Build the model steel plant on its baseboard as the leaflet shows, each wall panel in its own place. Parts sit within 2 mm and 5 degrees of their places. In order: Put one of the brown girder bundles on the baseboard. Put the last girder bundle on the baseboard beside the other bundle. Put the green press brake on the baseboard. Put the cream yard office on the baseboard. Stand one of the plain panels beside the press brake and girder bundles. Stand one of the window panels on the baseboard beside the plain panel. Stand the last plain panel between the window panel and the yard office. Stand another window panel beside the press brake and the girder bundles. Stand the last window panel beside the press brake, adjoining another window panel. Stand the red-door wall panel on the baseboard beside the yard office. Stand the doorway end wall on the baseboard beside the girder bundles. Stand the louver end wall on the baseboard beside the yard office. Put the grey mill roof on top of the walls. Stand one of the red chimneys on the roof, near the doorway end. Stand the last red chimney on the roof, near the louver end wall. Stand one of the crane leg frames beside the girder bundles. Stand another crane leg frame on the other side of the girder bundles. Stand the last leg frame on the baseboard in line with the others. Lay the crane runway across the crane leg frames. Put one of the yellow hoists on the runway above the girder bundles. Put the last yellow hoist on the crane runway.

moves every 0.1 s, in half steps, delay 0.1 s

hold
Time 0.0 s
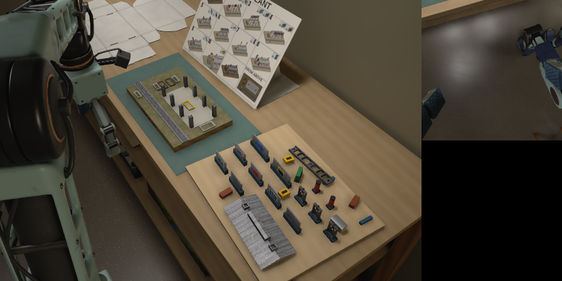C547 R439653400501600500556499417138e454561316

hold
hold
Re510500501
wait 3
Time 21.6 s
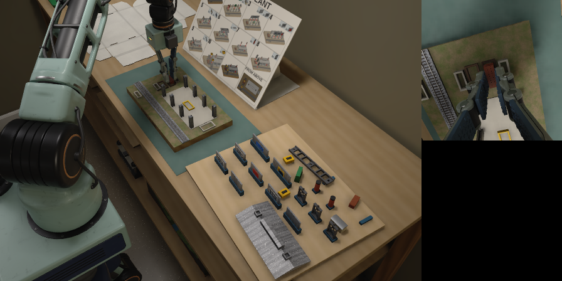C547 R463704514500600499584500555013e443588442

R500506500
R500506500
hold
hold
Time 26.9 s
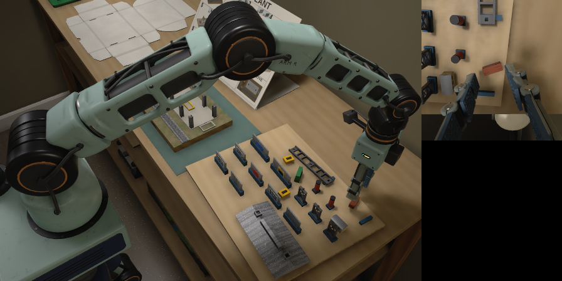C547 R584698396500600500567500574043e509586381

R500482500500502500500
R500496500500506500500
R500500500500512500500
R500500500500516500500
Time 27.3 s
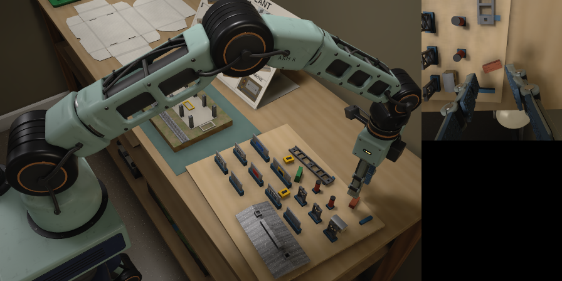C547 R584695396500600500569500572043e508584381

R500498500500520500500
R500500500499524502500
R500500500500530500500
R500500500500532500500
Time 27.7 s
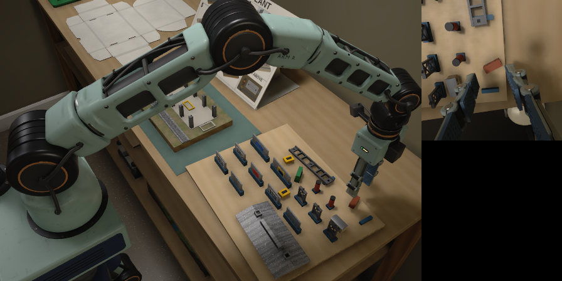C547 R584695396499600500580500560043e508584382

R501498498500534500500
R500500500500536500500
R500500500500536500500
R500498500500536500500
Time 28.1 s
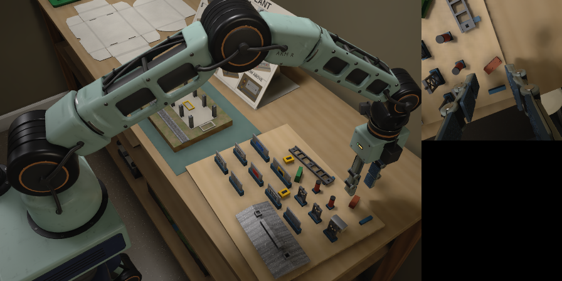C547 R584695396500600500593500536043e508584383

R500498500500536500500
R500500500500536500500
R500500500500536500500
R500500500499534502500
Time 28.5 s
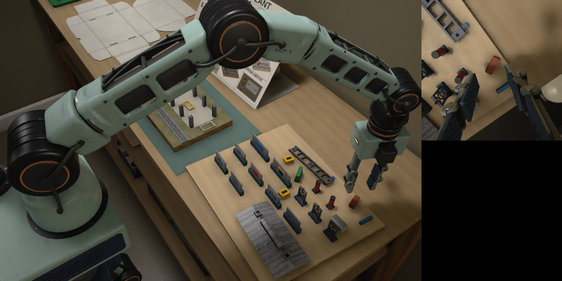C547 R585694396500600500600500509043e507584385

R499500502499534502500
R500500500500536500500e496504516
R501498498500536500500
R500498500500536500500
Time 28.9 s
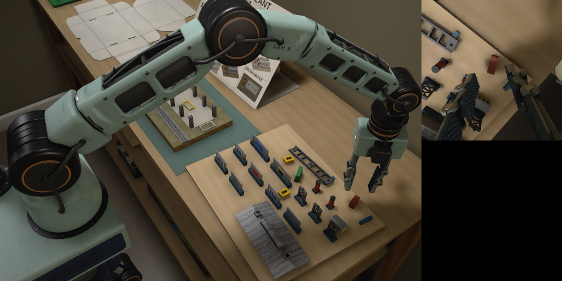C547 R584694396500600500598500482043e507585388

R502500501498536499500
R502500501500536500500
R500498500500536500500
R501498498500534500500
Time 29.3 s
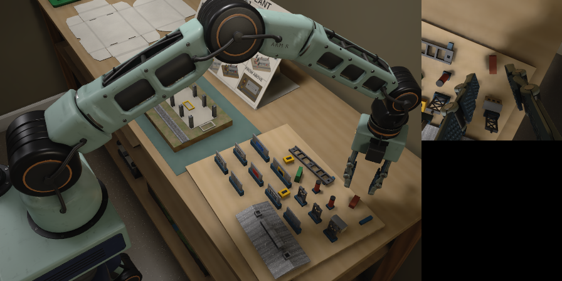C547 R585694396500600500590500456043e506586390

R499500502500534500500
R500500500500536500500
R500500500500536500500
R500500500500536500500
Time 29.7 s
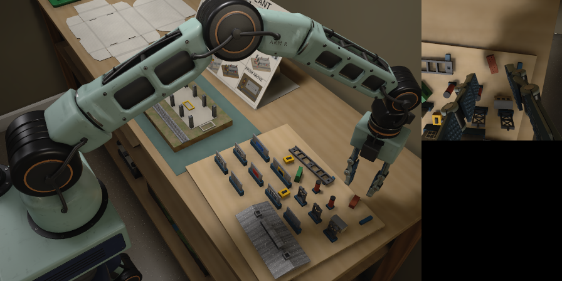C547 R585694396500600500575500434043e506586391

R500500500500536500500
R500500500500534500500
R501500498500534500500
R500500500500536500500
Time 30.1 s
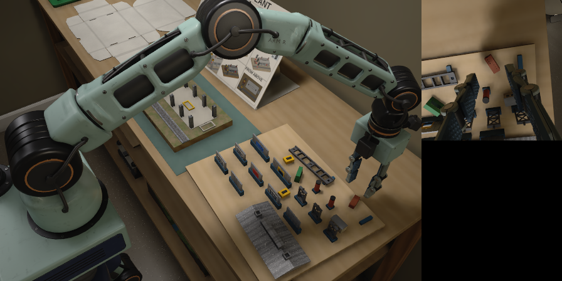C547 R585694396500600500554500416043e505587393

R500498500500536500500
R500498500500534500500
R500500500500536500500
R500500500500536500500
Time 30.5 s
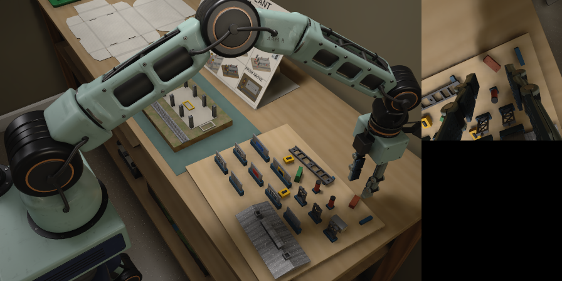C547 R585694396500600500530500404043e505587394

R500500500500536500500
R500500500500534500500e497508514
R500500500500534500500
R500500500500536500500
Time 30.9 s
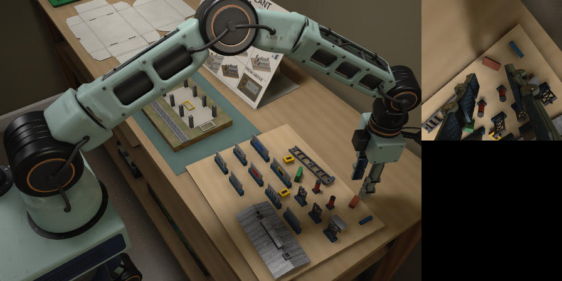C547 R585694396500600500503500400043e505588396

R501500498500536500500
R500500500500536500500
R499500502500536500500
R500498500500534500500
